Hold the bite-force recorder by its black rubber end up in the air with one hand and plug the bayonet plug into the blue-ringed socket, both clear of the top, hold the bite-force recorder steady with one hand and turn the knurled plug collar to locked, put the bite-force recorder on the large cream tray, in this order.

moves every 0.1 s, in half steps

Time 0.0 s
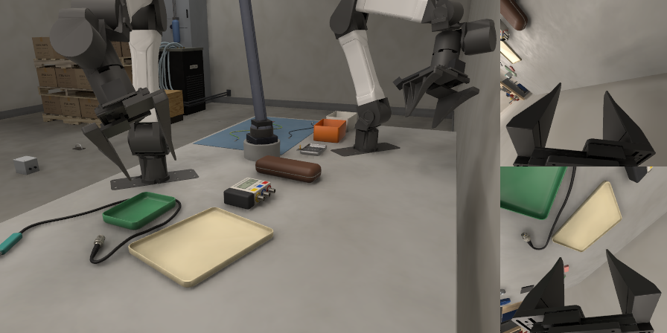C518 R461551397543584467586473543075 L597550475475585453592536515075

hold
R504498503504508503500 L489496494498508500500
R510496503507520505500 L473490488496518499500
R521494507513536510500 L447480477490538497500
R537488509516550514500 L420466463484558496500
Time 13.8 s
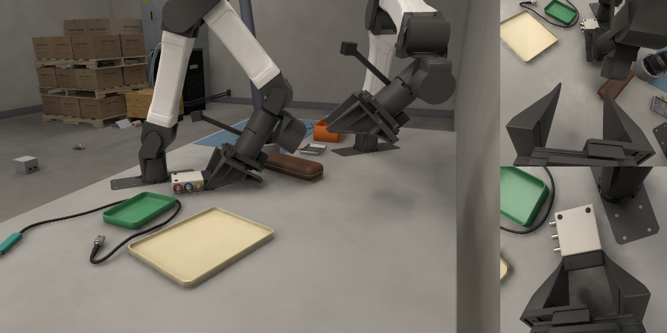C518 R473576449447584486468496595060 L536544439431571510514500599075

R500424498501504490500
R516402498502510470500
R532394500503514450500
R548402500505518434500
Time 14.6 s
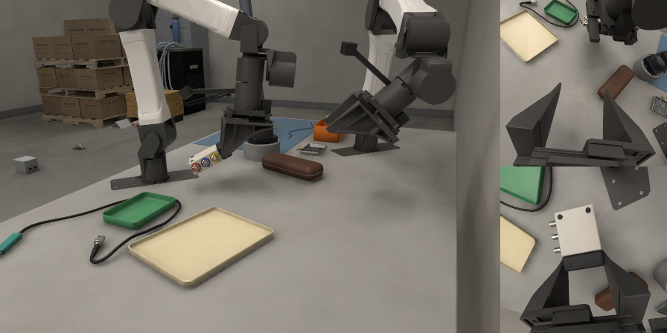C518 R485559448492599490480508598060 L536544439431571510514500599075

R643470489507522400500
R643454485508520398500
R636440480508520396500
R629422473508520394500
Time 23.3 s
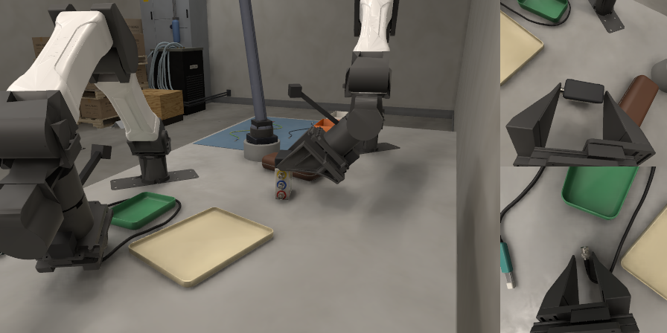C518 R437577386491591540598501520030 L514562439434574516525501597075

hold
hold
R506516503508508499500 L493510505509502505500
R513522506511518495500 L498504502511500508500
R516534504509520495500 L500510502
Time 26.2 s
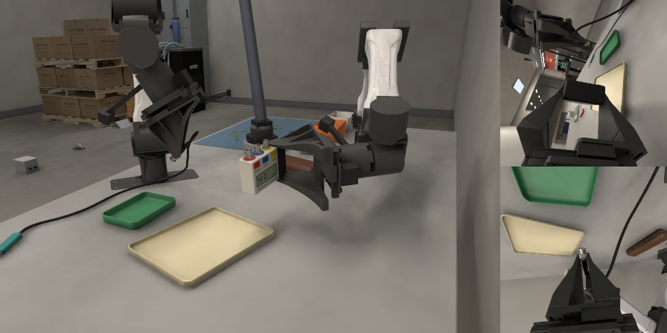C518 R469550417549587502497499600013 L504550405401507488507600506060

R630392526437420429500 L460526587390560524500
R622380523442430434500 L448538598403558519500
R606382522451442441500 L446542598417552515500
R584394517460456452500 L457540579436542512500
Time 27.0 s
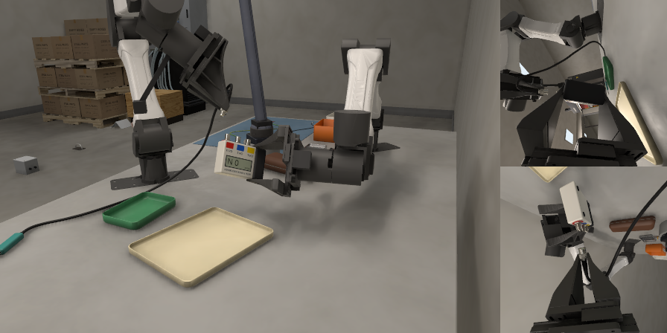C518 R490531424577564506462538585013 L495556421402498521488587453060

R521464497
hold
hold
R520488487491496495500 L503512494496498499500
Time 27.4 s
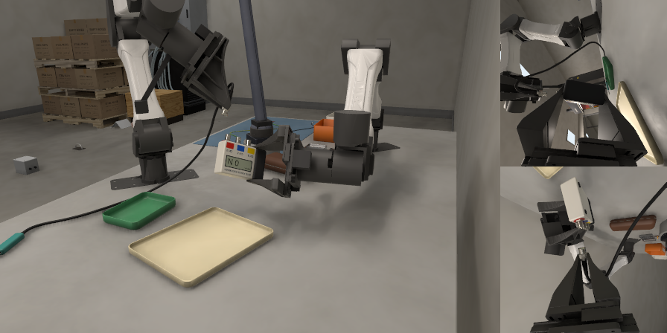C518 R491531424577563506462539584013 L495556421402498522487586451060

R527506477492498501500 L511506479496490499500
R540518475492496503500 L516500472500486502500
R550530474489496505500 L520492470501484504500
R552538477489496505500 L522488471503484504500
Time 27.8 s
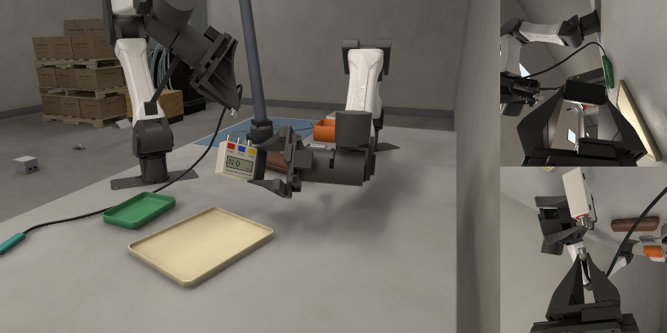C518 R496532423577563508458541581013 L496556419402498519489586450060

R547542482490496503500 L522490473501484506500
R537534483492494499500 L517494480
R525524481493494495500
R514516484
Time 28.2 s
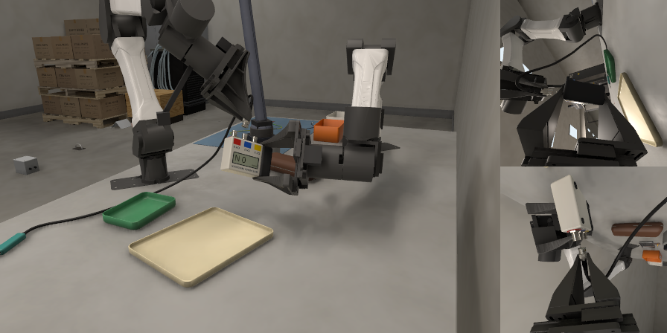C518 R500536423576564509455542579013 L498554417401496516489585449060

R510512487497496496500
L503510490
hold
hold
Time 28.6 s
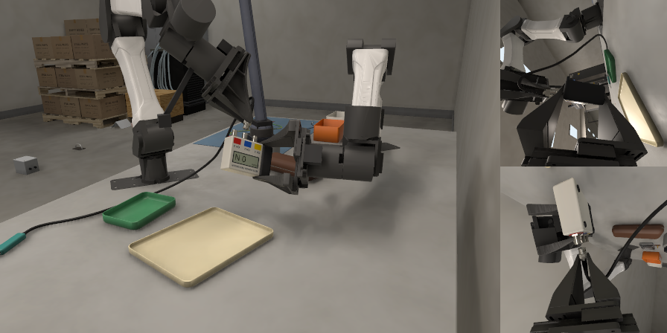C518 R500537422576564509455543578013 L498554418401496516488585449060

hold
R503504494503502496500 L503502494506494501500
R499504494506506499500 L502494498508496501500
R497502494508510499500 L502490500510496501500
L502490498510496501500
L502490498
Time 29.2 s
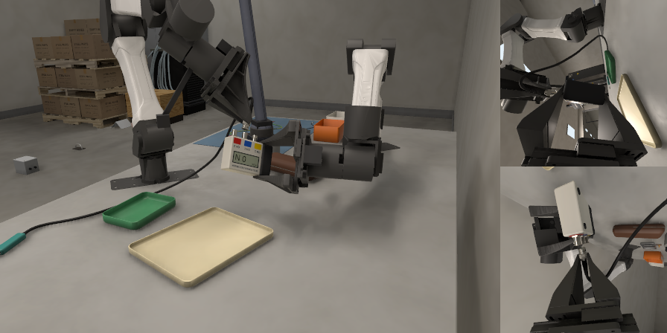C518 R500537422576564508456542580013 L499553418401496516489587452060

hold
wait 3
R499504490500504500500 L501494496
R496506487498506502500 L500492498502496502500
R496506485496506503500
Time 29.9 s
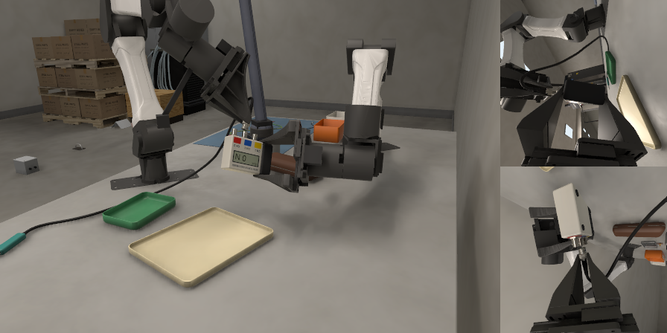C518 R499537422576564508457541581013 L499553418401496516489588454060

R494506485 L500490498
R494508485497506506500 L500486498499496504500
R492512485497508506500 L500482498497498504500
R486520482499510510500 L500472500491500505500
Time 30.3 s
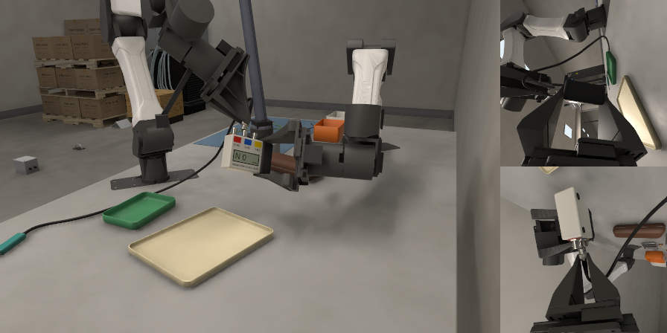C518 R499537421576565508457541581013 L499552418401496516489589455060

R482528481498512514500 L499466504485500506500
R480530481 L499464504
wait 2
R484526486502510512500 L503474496491498505500
R485522490505512511500 L503482492500496502500
R485524492 L503482490
R481526491506512513500 L501478490499494504500
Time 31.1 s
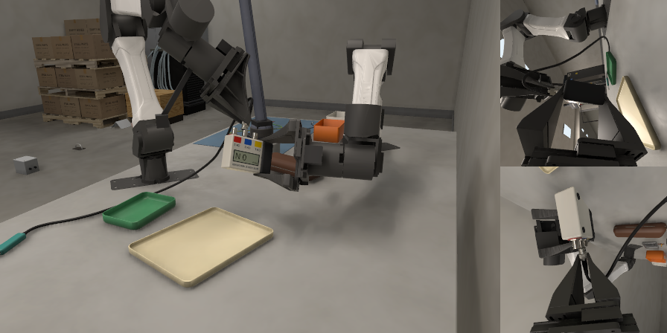C518 R499537421576565507458540581013 L499552418401496516489589456060

R477532489506514515500 L499470494496496503500
R472538484504514519500 L498464498491498505500
R472540484 L496462497
R472540484504514519500
L498462498
hold
R474536486 L498464498
R487524494505508509500 L498472498493498505500
R498514500506502503500 L497478496495496505500
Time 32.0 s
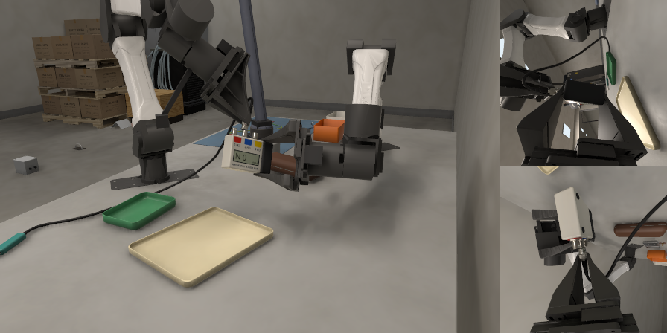C518 R499537421576565507459540582013 L498552418401496516489589456060

R501512504506500501500
R499514504 L497476496491496505500
R492522501507504507500 L496468497487498506500
R486530496507506509500 L494462499485498506500
R484530496507506511500 L494460499483498508500
hold
R484530496
hold
L496464499485498506500
R492522499503500506500 L496472497489498505500
R499514504501496504500 L497478496493496505500
R501514504499494504500 L497478496495496505500
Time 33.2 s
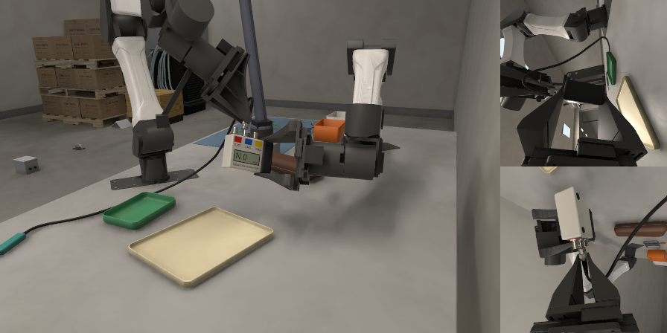C518 R499537421576564507459540582013 L498552419401495516489589456060

R501516504 L497476496493496505500
R496522501501498508500 L494468499489498507500
R490530497502502512500 L494460501485498506500
R488532496
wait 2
R498518502503498504500 L496474497489496507500
R507506509504496499500 L499484494493496505500
R507504511506494497500 L497484494493494505500
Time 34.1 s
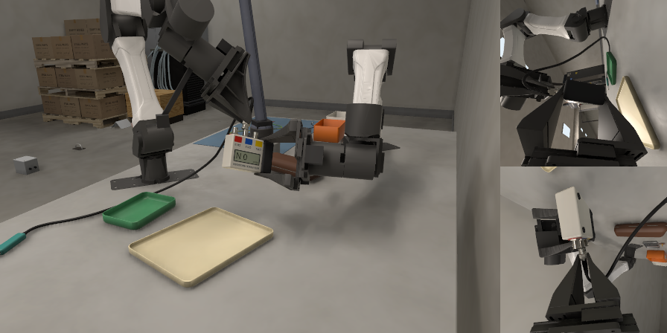C518 R500537421577564508458541581013 L499552419401495516489589456060

R506506513 L497480494491494507500
R504508513508494499500 L495476495
R502512512508496499500 L495472495489496507500
R497520508507498505500 L494464497487496508500
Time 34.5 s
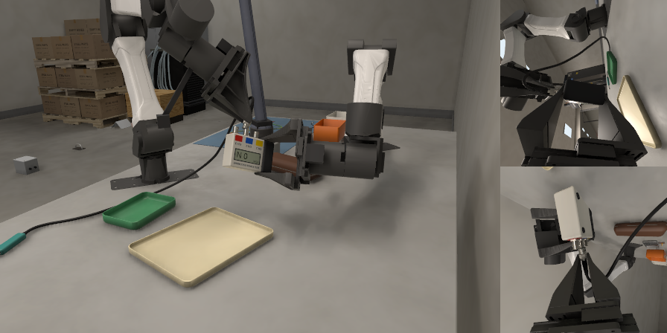C518 R500537422577563508458541581013 L499551419401495516488589455060

R491526505507502509500 L496458499485498508500
R489528505 L496456501483498508500
R490528503
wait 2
R499512506504498503500 L496476497493498505500
R509500507501494496500 L499492496500496502500
R511496508501492494500 L499496496
hold
L497496496
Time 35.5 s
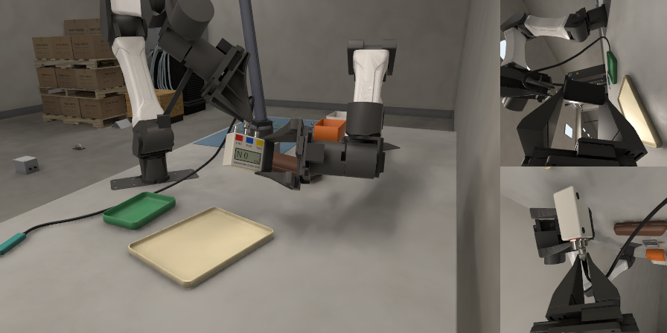C518 R500537422577563509457541581013 L499551419401495516488588454060

R509496505
hold
R507496505501494496500
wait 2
R509496505501494496500
R509496507501492494500 L497494496
R509500505501492496500
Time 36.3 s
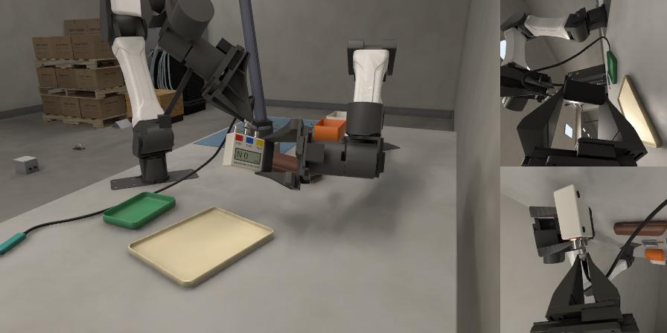C518 R501536422578562509457542580013 L499551419401495516488588454060

R509502505503492496500
R510506503
R510508503504494499500
R508512503506496501500 L497490496
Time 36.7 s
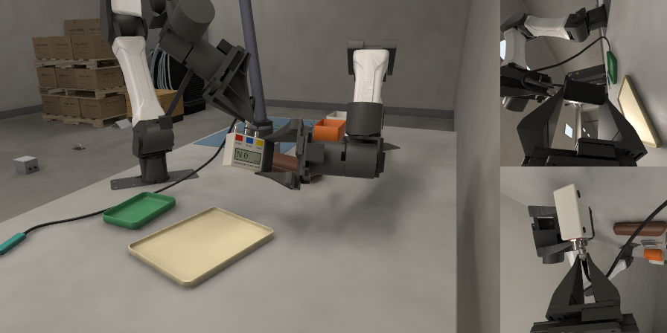C518 R501537422578562510456542579013 L499551419401495516488588454060

R504514503506498503500 L496486497496498503500
R496522497505500507500 L496476499491498505500
R489530494505502511500 L494466501487500506500
R487532494504504513500 L494464501
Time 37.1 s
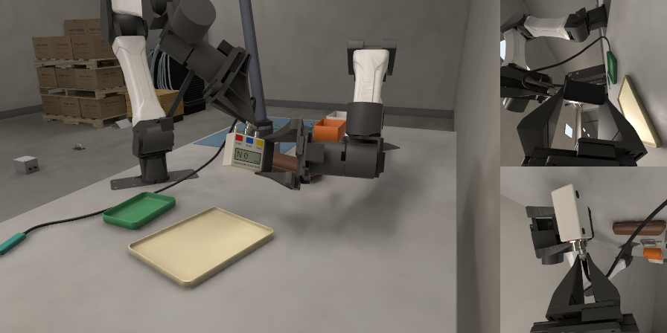C518 R501537422577562512455541580013 L499551419401495517488588454060

hold
L494466501485500506500
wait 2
R485518492499508510500 L496474499487500504500
R483506488495510509500 L498480500487498504500
R482504485493512509500
R480502485493514509500 L498480502485500504500
R478502483493514509500
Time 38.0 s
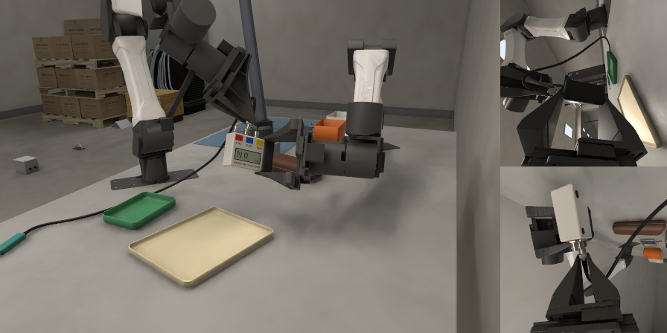C518 R501537422577563511456541580013 L499551419402495517488588454060

R478506483493514509500 L498478502485500506500
R478514483494514511500 L496470503481500506500
R476520483496514514500 L495464505479500507500
R474522482 L495462505
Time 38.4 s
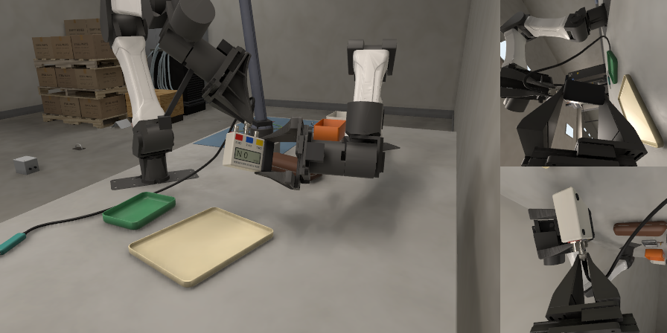C518 R500537421577564509457541581013 L499551419402495516488588453060

R476522483496512514500 L495462505
hold
R476520485496512514500
R476522485496510514500 L495462505479502507500
R472532484500500516500 L493454507477502507500
R464546483505492521500 L493442509473504508500
R447566475508488533500 L490420515464506511500
R428586462507490549500 L487396522452508514500
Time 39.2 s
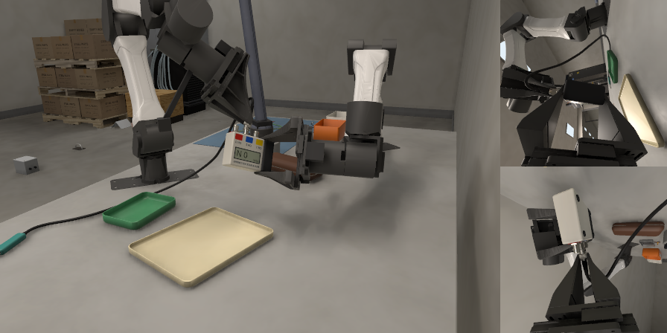C518 R500538421577563512455540580013 L499551419401495516487587453060

R414602452502494563500 L486376530441512516500
R401612442494496572500 L485360538433514517500
R396614435488498577500 L486358541433516517500
R394612429483498580500
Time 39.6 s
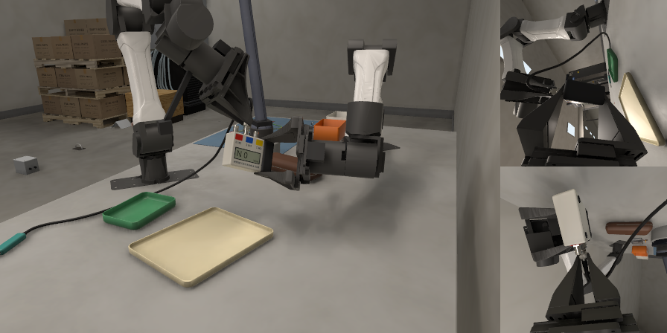C518 R499539421572565524445534576013 L499550418401494516487586451060

R397610424479496580500 L486358541
R400610422477496578500
R402608418475494577500
R407608413472492575500
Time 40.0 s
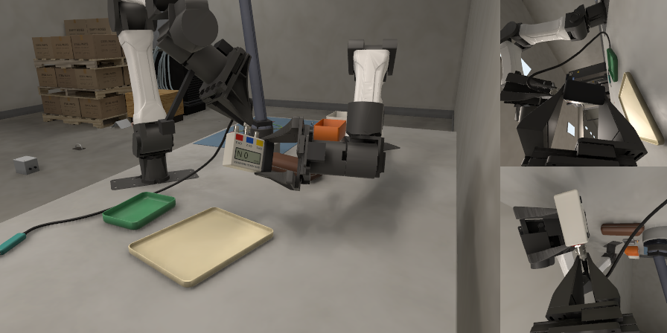C518 R499539421568567530438531572013 L499550418401494516487586451060

R409606409470494575500
R412606405468494572500
R414606406
hold
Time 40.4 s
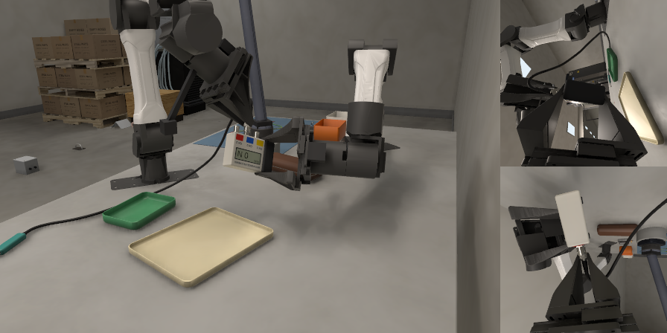C518 R499539421564568535433528569013 L499550418401494516487586451060

hold
R413606399459516565500 L484352544431516517500
R411608397457530565500 L484344544429516519500
R411610399457538565500
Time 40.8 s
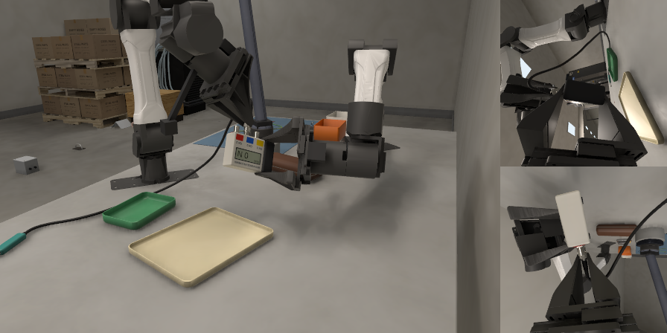C518 R499539421564568535433528568013 L499550418401494516487586450060

R408612403459542563500 L484342546431518517500
R406616407463544566500
R403616412465546564500
R402616418471546563500 L484344546
